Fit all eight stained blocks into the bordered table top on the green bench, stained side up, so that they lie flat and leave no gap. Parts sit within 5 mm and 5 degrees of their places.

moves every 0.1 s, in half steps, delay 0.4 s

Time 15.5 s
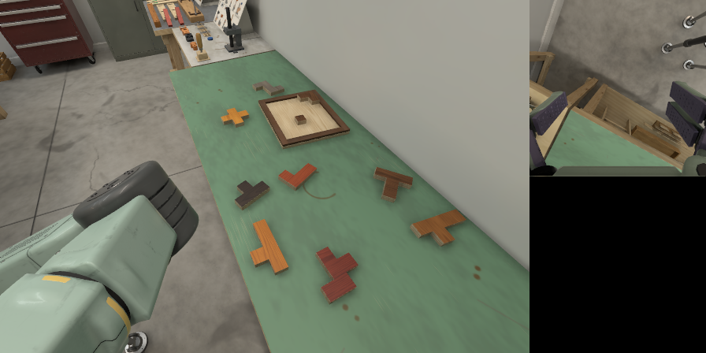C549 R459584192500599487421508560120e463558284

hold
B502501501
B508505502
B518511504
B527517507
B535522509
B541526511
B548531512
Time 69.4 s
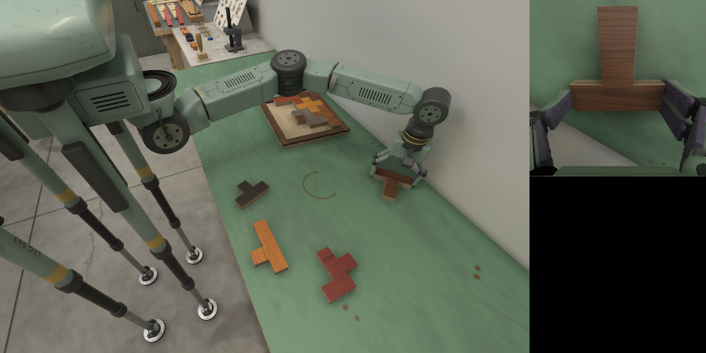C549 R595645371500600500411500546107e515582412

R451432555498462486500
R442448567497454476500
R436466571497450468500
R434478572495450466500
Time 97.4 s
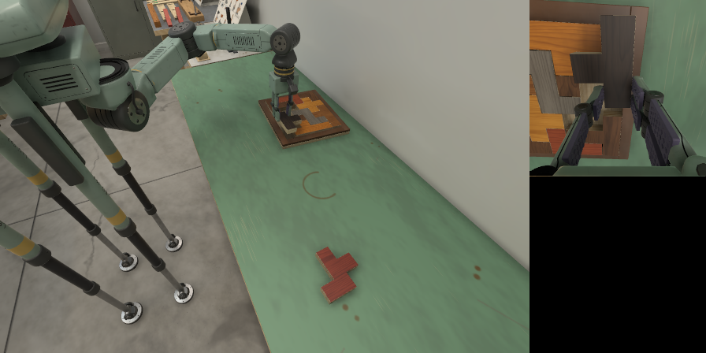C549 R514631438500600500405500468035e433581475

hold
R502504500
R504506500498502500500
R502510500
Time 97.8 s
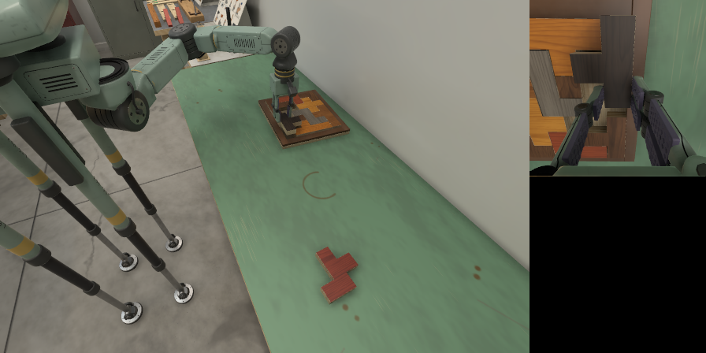C549 R515632439500600501404500471035e433582475

R500510500
R500512500
R500514500
R500518500
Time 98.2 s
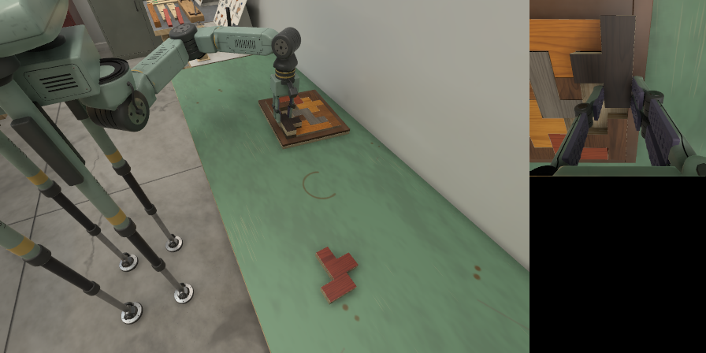C549 R515633438500600500404500472035e433583475

R500518500
R500514500
R500510500
hold
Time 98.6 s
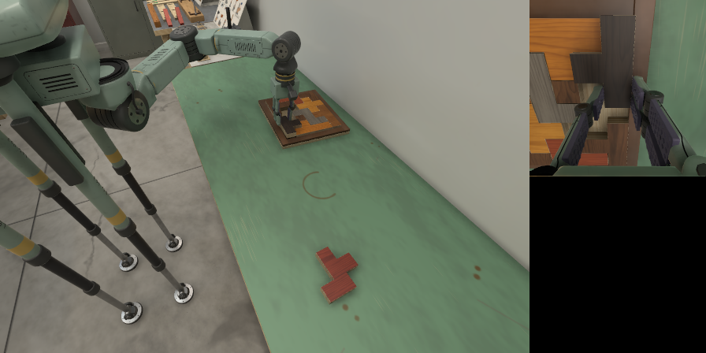C549 R515636438500600500404500472035e433584475

hold
hold
R500500500500500500510
R500500500500500500507
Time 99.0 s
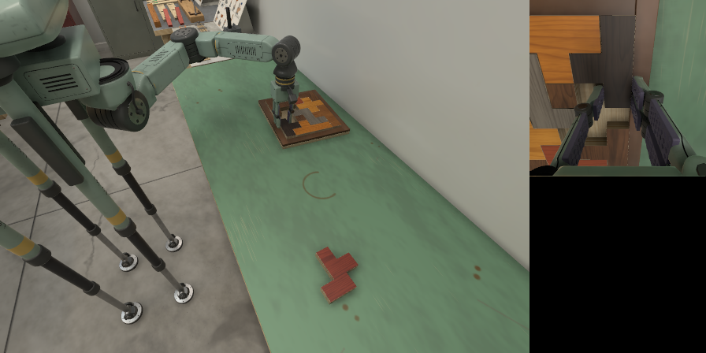C549 R515639439500600500404500472035e433585475

hold
hold
R500490498
R500472496
R506454478502500498540
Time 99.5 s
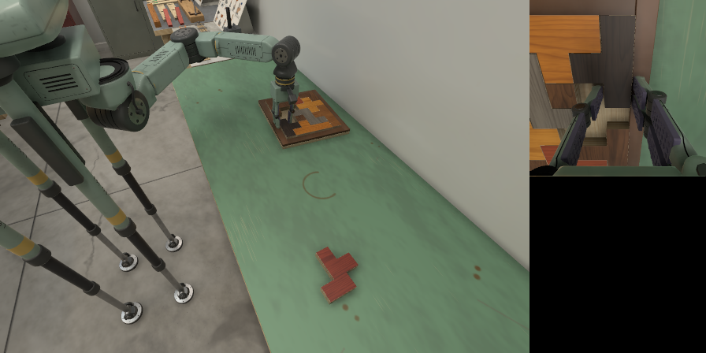C549 R515639439500600500404500472042e433585475

R511448446502498494540
R518454412504496484540
R523466387505496472540
R525478373505496464535e536486481
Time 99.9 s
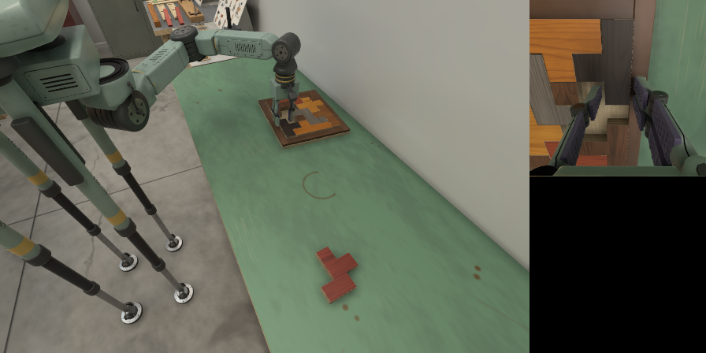C549 R515635438500600500404500471042e433584475

R527488363501496462500e545496477
R527496365495496468500
R527498361490498480500
R525500363488498492500
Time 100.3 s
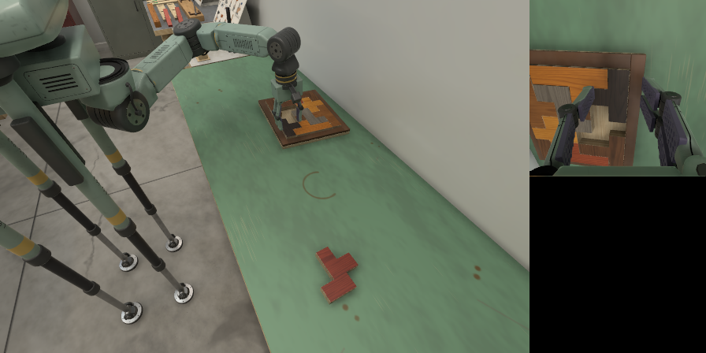C549 R519627419514599503406515469066e438578472

R525500363486498496500
R525502363486498498500
R525500363488498498500
R525500363488498498500e578506410
